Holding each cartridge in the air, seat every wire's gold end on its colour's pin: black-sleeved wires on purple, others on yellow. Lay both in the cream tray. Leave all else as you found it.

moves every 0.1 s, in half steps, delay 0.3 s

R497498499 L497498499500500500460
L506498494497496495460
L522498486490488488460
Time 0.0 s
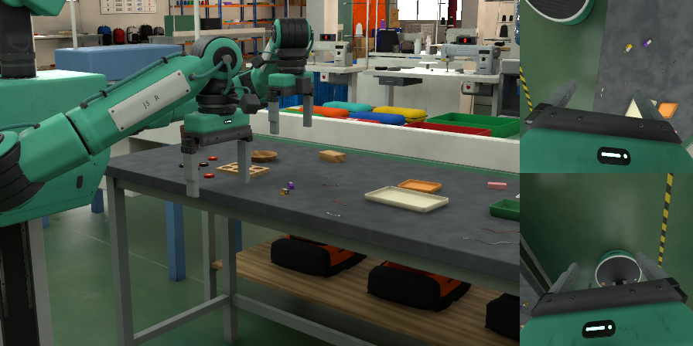C515 R482583521501600500434500425110e402567490 L516579631500600500566500575110e494563711

L546492472478476474460
L575484458466466462477
L595468455456462455500
L608448456449462447500
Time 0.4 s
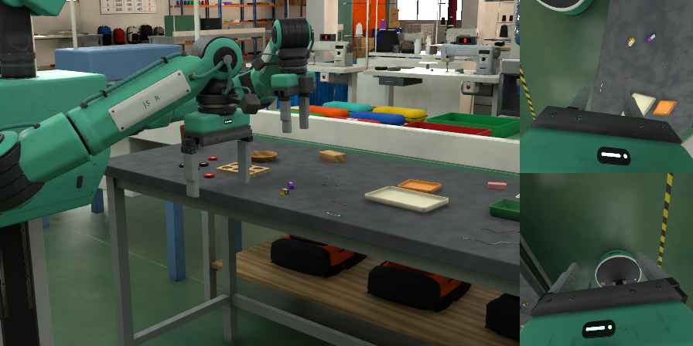C515 R482583521500600500434500425110e402567490 L519579630504600497563500578056e494564712

L608428461446466442500
L602408467442472440500
L588388474440480437500
L571372477441488436500
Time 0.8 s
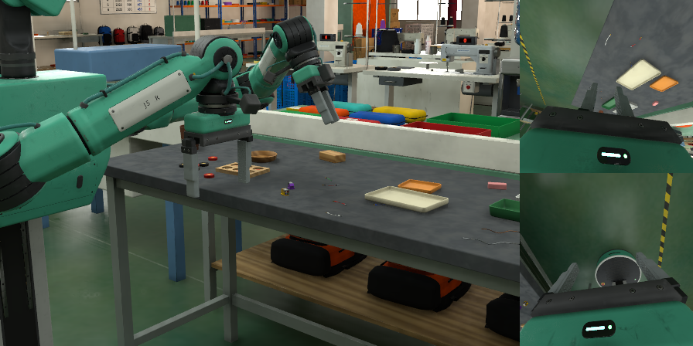C515 R482583521500600500434500425110e402567490 L542571619545584470538512592033e492565714

L547360481443500435500
L521354484446510432500
L485354484452522431500
L449362481459534429500
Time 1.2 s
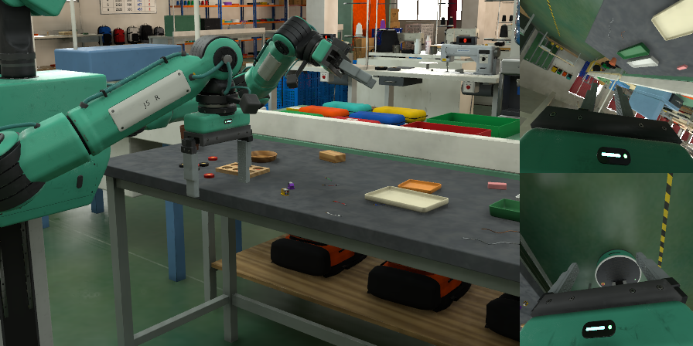C515 R482583521500600500434500425110e402567490 L561546614579537451538535586033e489566718

L429396479474540438500
L421438478490540452500
L422460479497538459500
L421476482503538465500
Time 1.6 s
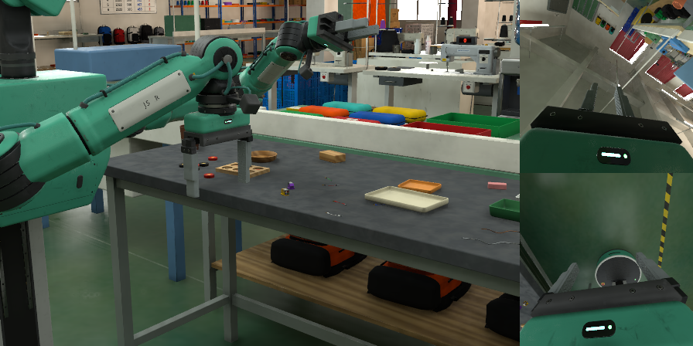C515 R482583521500600500434500425110e402567490 L556517610571478433570533563033e484566723

L421500482512538471500
L419518481517538475500
L417528483521538474500
L412562486536542474500
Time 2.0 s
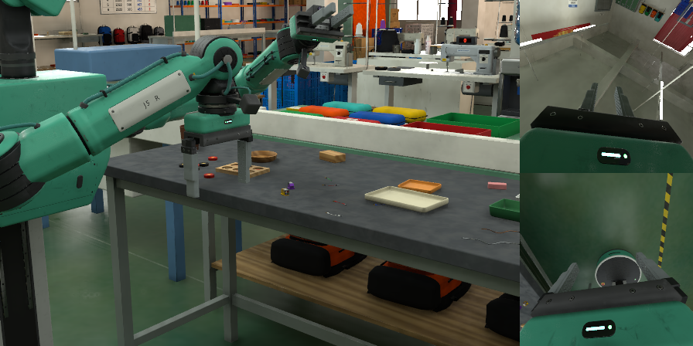C515 R482583521500600500434500425110e402567490 L540510605540462417591510540033e480566727

L407604494553544475500
L421632511565538482500
L441646527572530489500e478490517
L462650544575520494500e482490512
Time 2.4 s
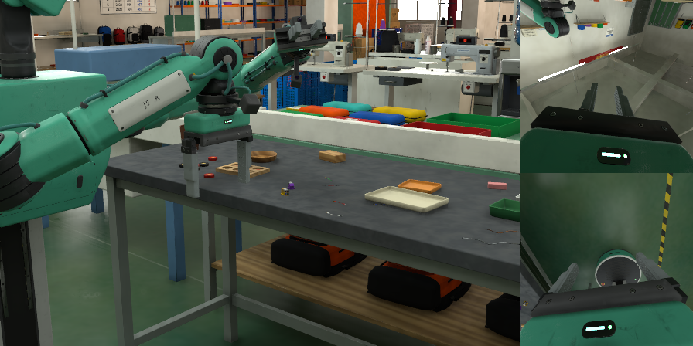C515 R482583521500600500434500425110e402567490 L522522602507478403599486510033e476566730

L480646561575510499500e480488513
L494638575575502501500
L504628590576494503500
L511618605577486505500
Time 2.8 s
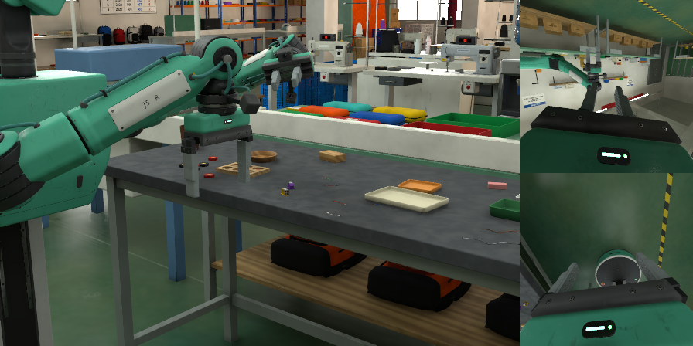C515 R482583521500600500434500425110e402567490 L511554609488531406597482482033e470563735

L516606616576480503500
L518592629574472504500
L517580637573466505500e480470506
L514574642570462502500e479468504
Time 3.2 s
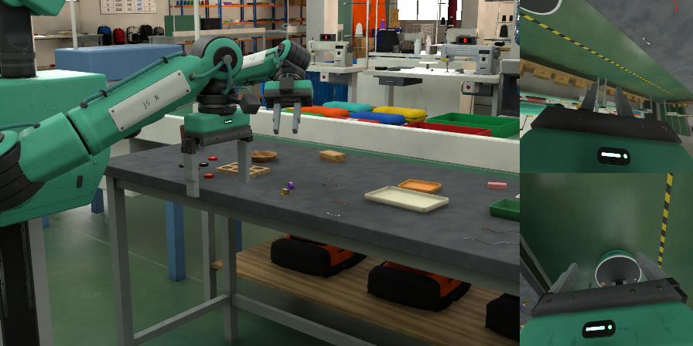C515 R482583521500600500434500425110e402567490 L513582630492576436598496482033e464558738

L510574637565462501500
L501574597546472501500
L498574552527484501500
L497560517
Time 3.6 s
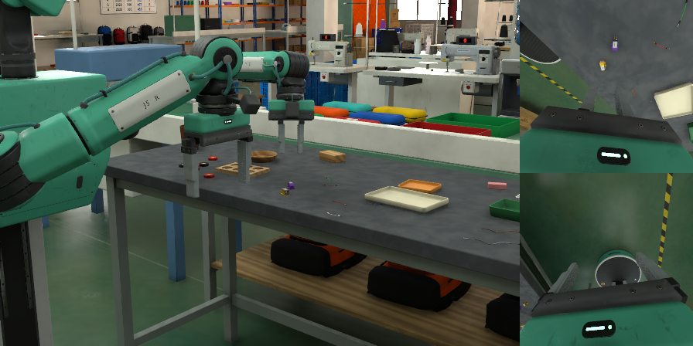C515 R482583521500600500434500425110e402567490 L517600660500598482600502509033e458550740

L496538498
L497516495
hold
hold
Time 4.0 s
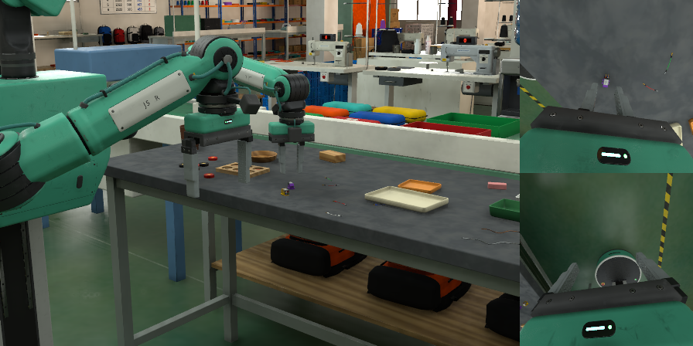C515 R482583521500600500434500425110e402567490 L517613670500600500598500519033e457546740

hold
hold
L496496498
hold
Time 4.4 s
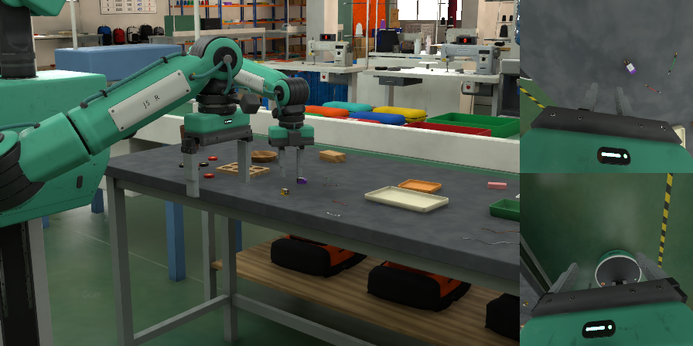C515 R482583521500600500434500425110e402567490 L517616670500600500598500519033e457546739

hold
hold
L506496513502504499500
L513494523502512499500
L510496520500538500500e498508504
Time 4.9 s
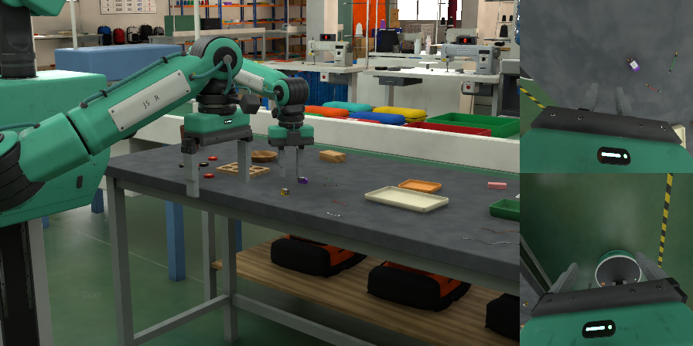C515 R482583521500600500434500425110e402567490 L517616669500600500598500519033e458546739

L505498511500568500500e502514503
L502498506500584500500
L501496504499590498500
L501498504499592498500
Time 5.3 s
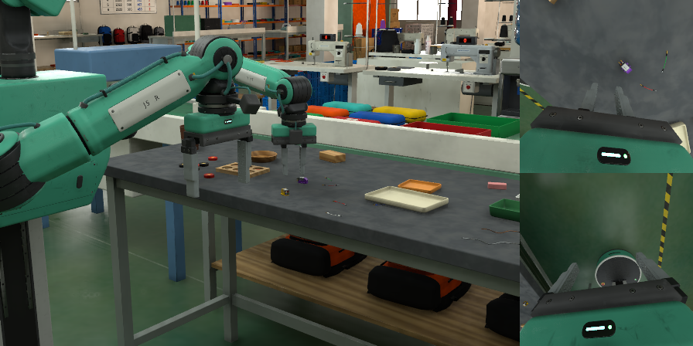C515 R482583521500600500434500425110e402567490 L519615673500600500600500505033e457546740

L501498504502592499500
L501498504502594499500e506510498
L501498504500592500500
L501496504500592500500
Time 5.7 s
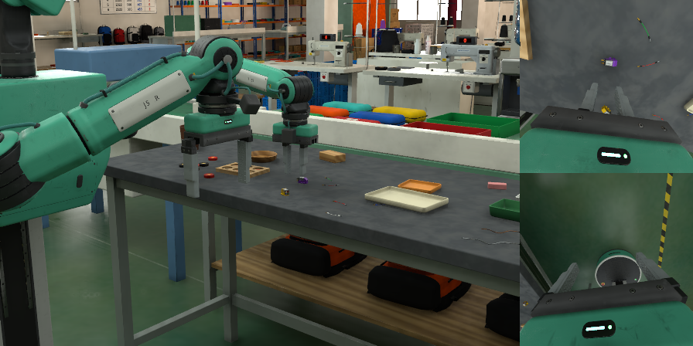C515 R482583521500600500434500425110e402567490 L520615674500600500581500442033e456547740

L501496504499594498500e503510501
L501498504499594498500
L501498504500592500500
L499498503500592500500
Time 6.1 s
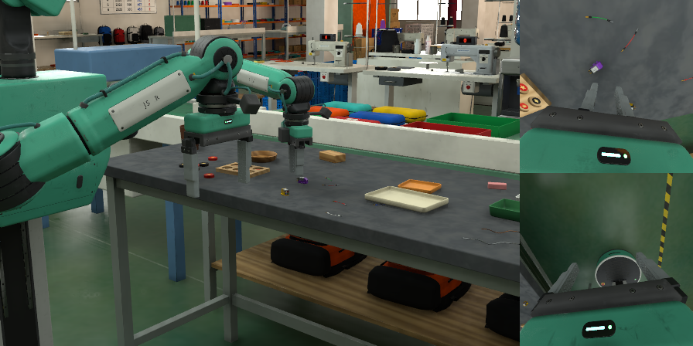C515 R482583521500600500434500425110e402567490 L521615675500600500532500405033e456548741

L499498503500594500500e503510501
L501496504500592500500
L501496504499592498500
L499496503499592498500
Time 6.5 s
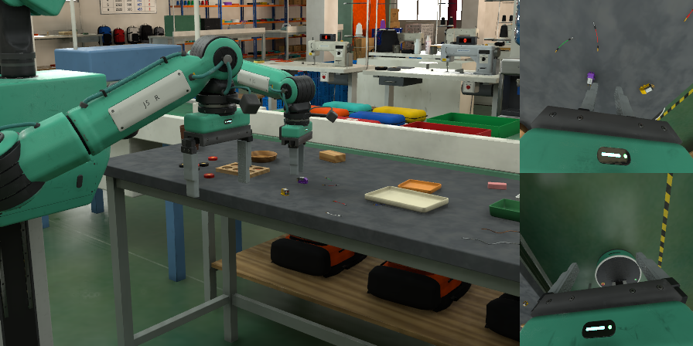C515 R482583521500600500434500425110e402567490 L521615676500600500462500408033e456549741

L499498503500592500500
L499498503500592500500e504514502
L501498504500592500500
L501498504502592499500
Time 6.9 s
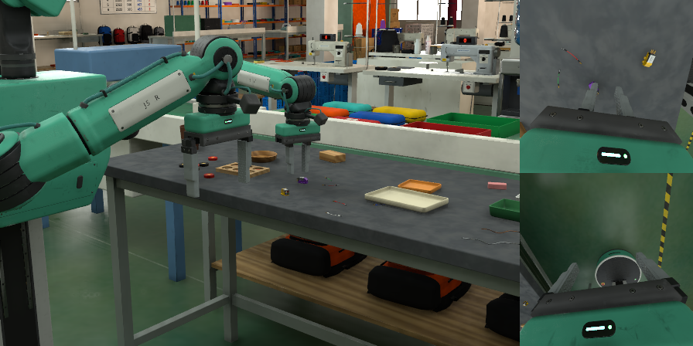C515 R482583521500600500434500425110e402567490 L522615677500600500407500464033e456550741

L501498504502592499500
L501496504500592500500
L501498504500592500500
L501498504500592500500e503510501
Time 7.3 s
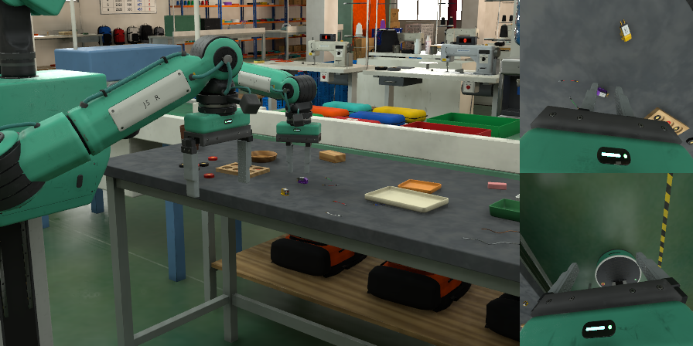C515 R482583521500600500434500425110e402567490 L523615678500600500406500533033e456551742

L502498506500592500500
L502498506500592500500
L502496506500590500500
L501496504500580500500e503508501
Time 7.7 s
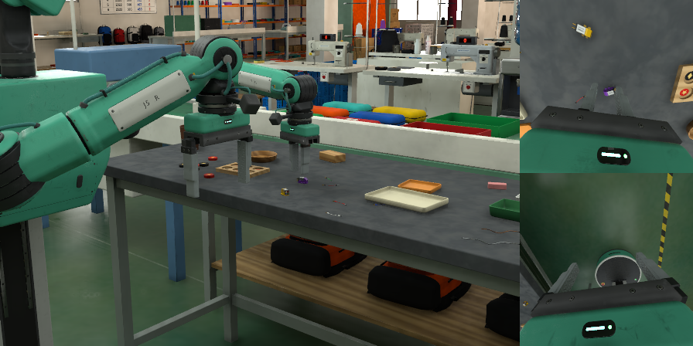C515 R482583521500600500434500425110e402567490 L523615679500600500450500587033e456552742

L502498506500566500500
L507500514500538500500
L511500521502514499500
L508500516
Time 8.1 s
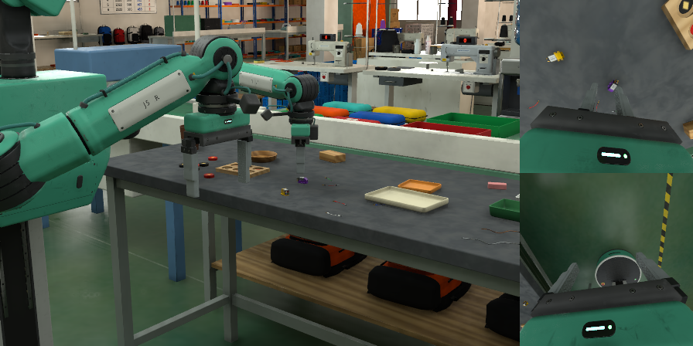C515 R482583521500600500434500425110e402567490 L524615680500600500515500599033e455553742

hold
hold
hold
L497500499
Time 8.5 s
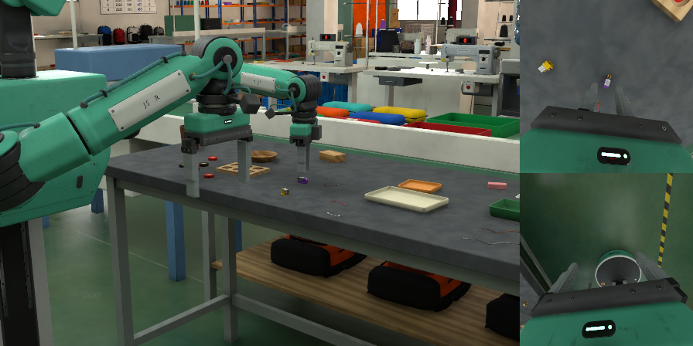C515 R482583521500600500434500425110e402567490 L526616683500600501533499595033e455553742

L497506499
L497512499497498499500
L497516499
L497518499
L497516499500498500500
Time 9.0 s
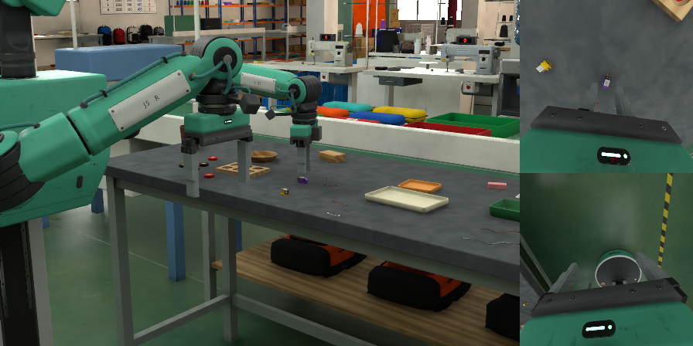C515 R482583521500600500434500425110e402567490 L526617683500600501532499595033e455553742

L497510499
L497506499500500500467
hold
hold
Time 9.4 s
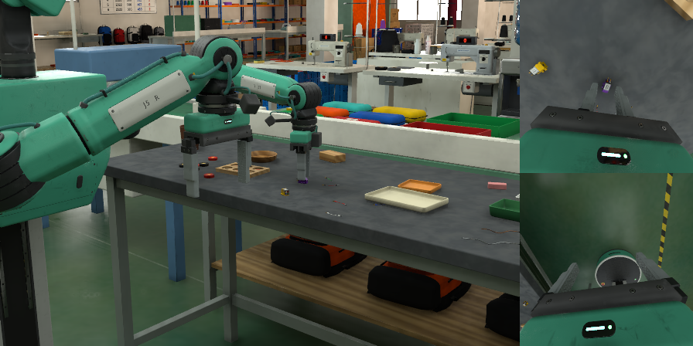C515 R482583521500600500434500425110e402567490 L526620683500600500531500595033e455553742

hold
R498498504500500500460 L497494499
R499496517502502496460e501492502 L497478499
R504494536505504492460e501480502 L499460498497500502500
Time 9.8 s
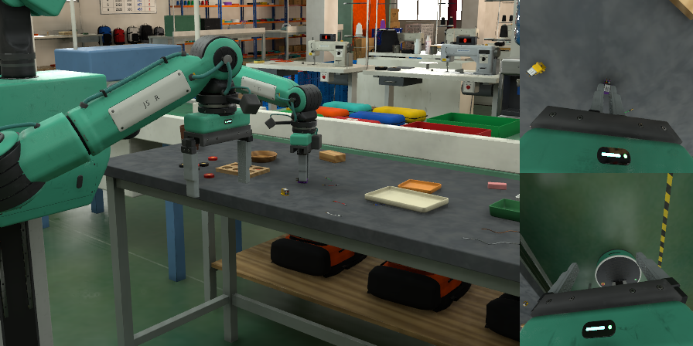C515 R482583521500600500434500425110e402567490 L526622683500600500531500595011e455553742

R511492564510510486460e498470501 L495438489487500513500
R517490592519514481476e498464501 L492424477479500526500
R518488605524518475500e501488502 L490430463472502535500e543522482
R520488611531522470500e503522505 L491442453469504540500e552534478
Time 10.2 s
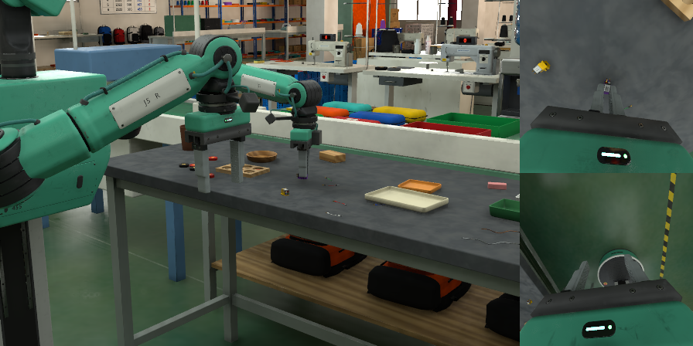C515 R482583525503600501433503426060e402565490 L526618683499600499531501595011e455553742

R520490611535522470500 L490454452469502540500
R520488611539522468500 L489458450469502540500
R519488607540522469500 L487464451467502538500
R518488605542522470500 L487466451467502538500
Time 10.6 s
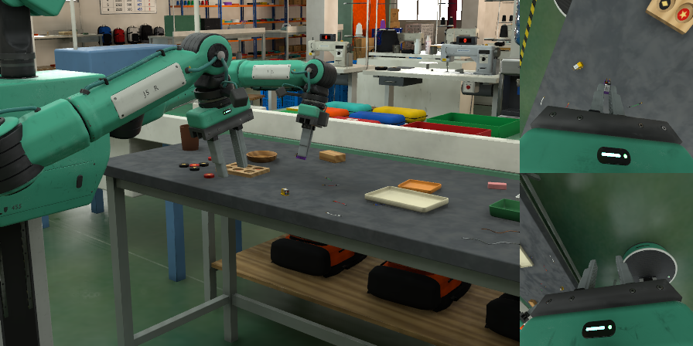C515 R486581544519597514427523436036e403563491 L525604677479596482529523593011e462558739

R518488605544520472500 L488470453469502540500
R520488604546518472500 L490472452469502540500
R522488607546518472500e518572538 L490474452467500538500
R520488611546516475500e523570550 L487474451467500538500
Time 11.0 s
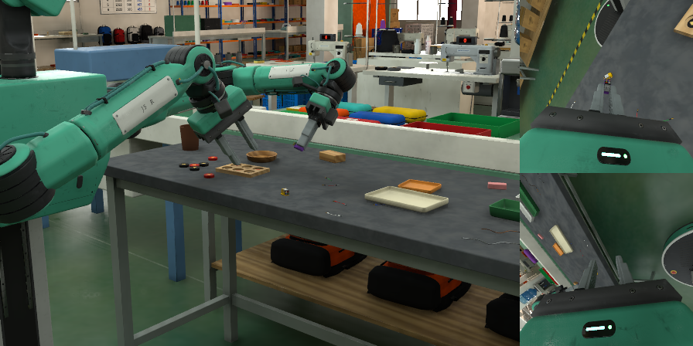C515 R492579571547580537428559464036e405574493 L523595665449576459517556581011e471562734

R518486615544512476500 L486472452467500538500
R518488612542510480500 L486472449467500538500
R517488599534506483500 L485472448467500538500
R515490586526504485500 L481470445467500538500
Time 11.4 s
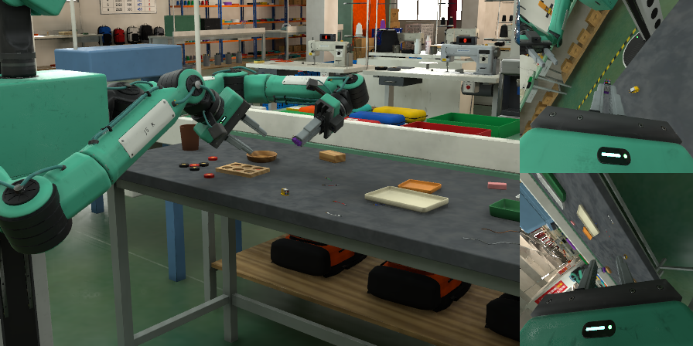C515 R497577595566554552439579497036e409589501 L521589654430545444498576565011e478565729

R510492560516504492500 L478468440467500538500
R503494538509502496500e510514537 L474466438467500538500
R501496516e504504514 L465468439472500530500
R498498504e501502504 L460470442479500523500
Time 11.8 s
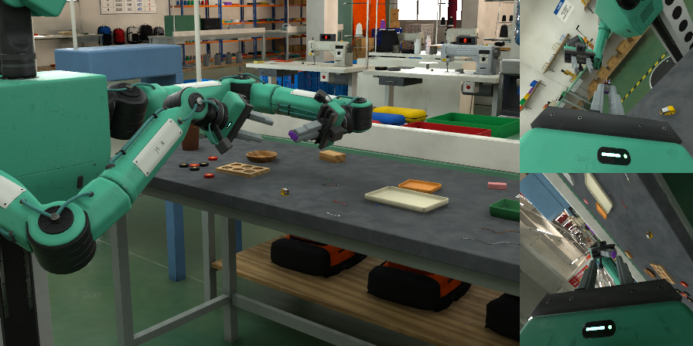C515 R502575617575530560450584521036e414603518 L518584643422508438474586544011e482569725

R496496501502500499500e501500502 L463478457488500515500
L472486475
L483494489
hold
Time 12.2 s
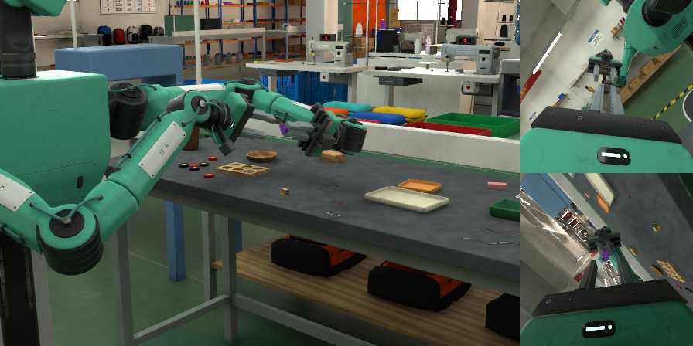C515 R503574622575526560451584525036e415605522 L511577629424477440453584526011e485571722

hold
hold
hold
R496498501
R494496499
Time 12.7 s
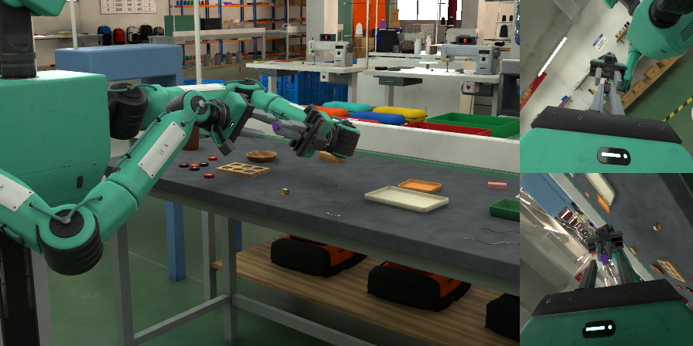C515 R503574622576526560451584525036e415605522 L508575626424474440451584525011e485571723

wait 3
L493496497
L490496495
L484496494
L479496490
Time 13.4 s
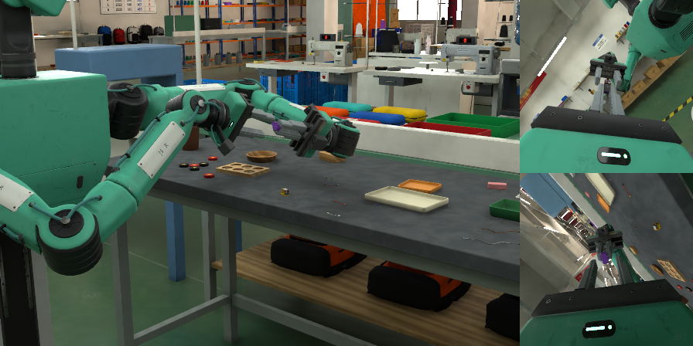C515 R503574622576526560451584525036e415605522 L508575626424474440451584525011e485571723

R496498501 L481496489
L483494489
L487494492
R497498499499500498464 L491496497
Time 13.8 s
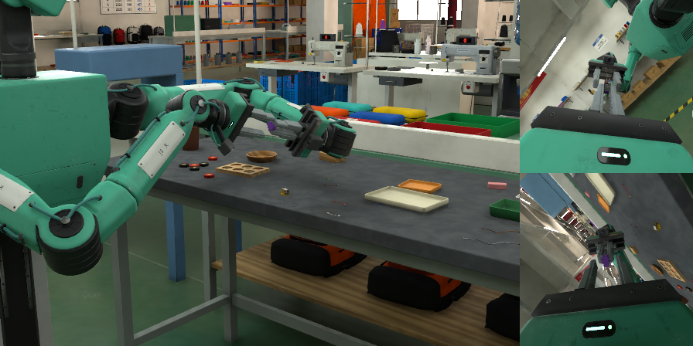C515 R502574622576526560451584525036e415605522 L505575624424474440451584525011e484571723

L494498499
R497498499500500500500
hold
L497496499
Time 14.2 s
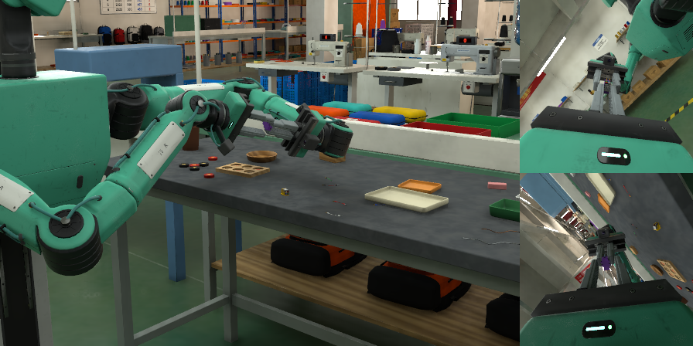C515 R502574622576526560452584525020e415605522 L503575623424474440451584525011e484571723

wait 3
L497496499500500500518
hold
L497498499
hold
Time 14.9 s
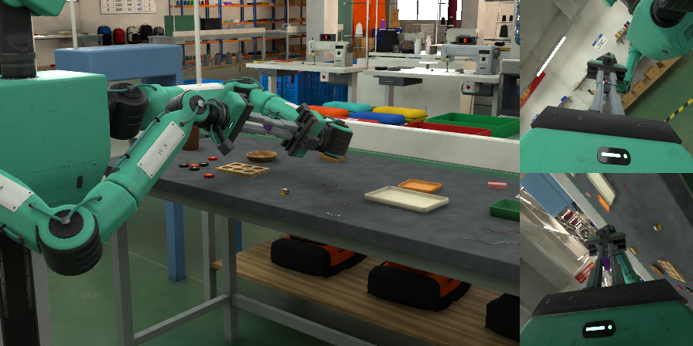C515 R502574622576525560452584525016e415606522 L503575623424474440451584525011e484571723

L504502507
L518506517
L530512531514502503500
L539518546536508512500
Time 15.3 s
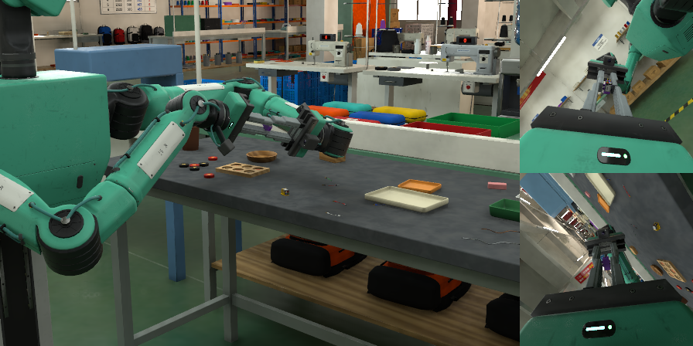C515 R502574622576526560451584525016e415605522 L503574622424474440451584525029e484571723

L539520553559512521491
L533518550575512527500
R497498499496498498500 L525516546582510530500
R497498499490496492500 L523516542586506532500
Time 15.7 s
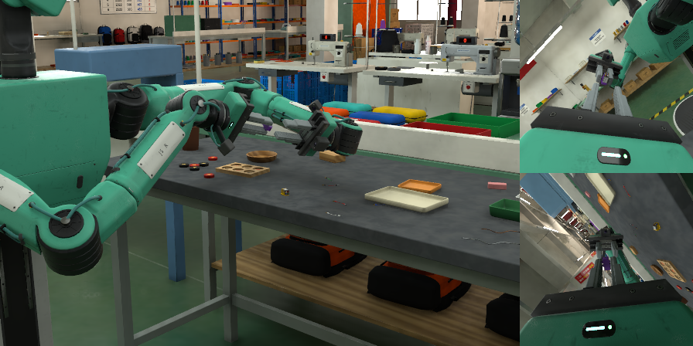C515 R502574622576526560451584525016e415605522 L511578631424480439447574542027e484570723

R497498499480494484500 L521516539587500531500
R496498498469490475500 L518514538587496531500
R494498499464486471500e503454472 L517512537585492531500
R496498498465486472500 L516512535585486531500
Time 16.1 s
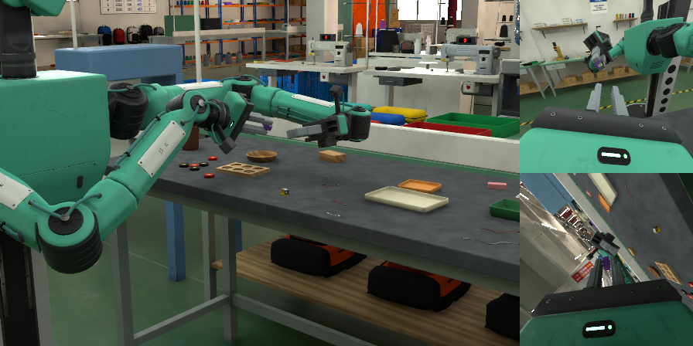C515 R503574622575526560454587519016e416604521 L517582641422502437439521576020e483569725

R497500499473490477500 L515512533583480529500
R497500499480492484500e501474487 L515510533582476530500
R497496499489496490500 L514512532581472529500
R497498499 L512512530580468527500
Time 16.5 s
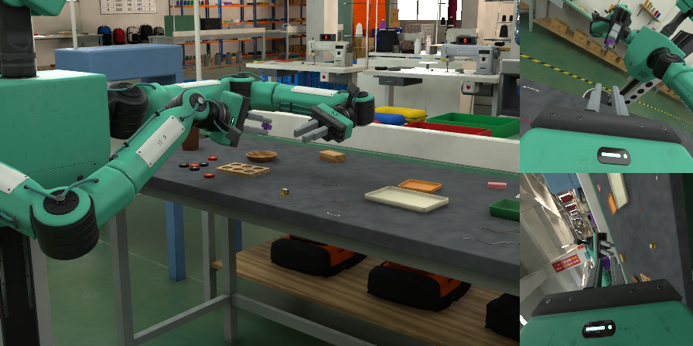C515 R502574622575526560473596492016e416596516 L522586649424524439435457563020e481568726

L514510532580462527500
L514510532577458526500
L511512531575456523500
L512510530574452521500
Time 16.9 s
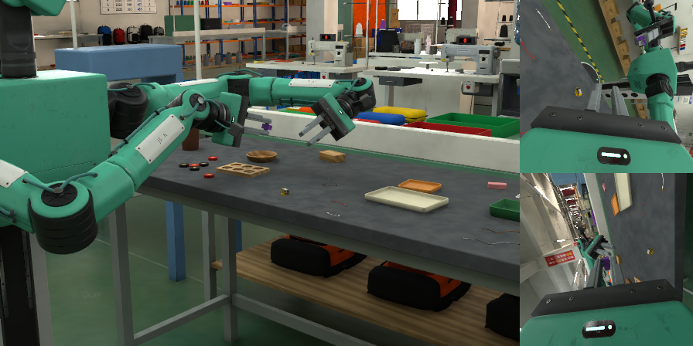C515 R502574622575526560479597485016e416593514 L526589656431545444441419508020e480566727

L512510530570446519500
L514512532569442517500e494500509
L514512532566440517500e493502504
L514510532562436514500e493498507
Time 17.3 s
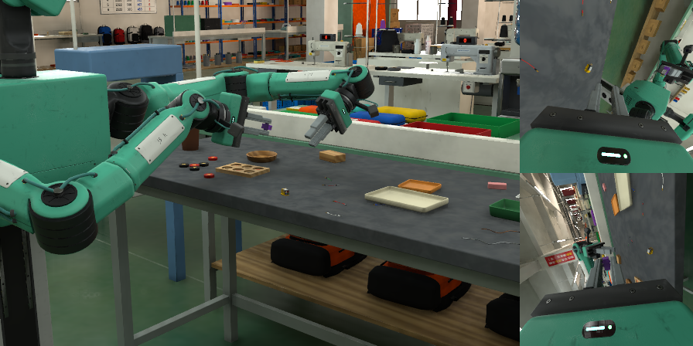C515 R502574622575526560479597485016e416593514 L529592663440564452465425444020e478565728

L514512532560434511500
L512512533556430509500
L512514533555426507500
L514514532551426505500
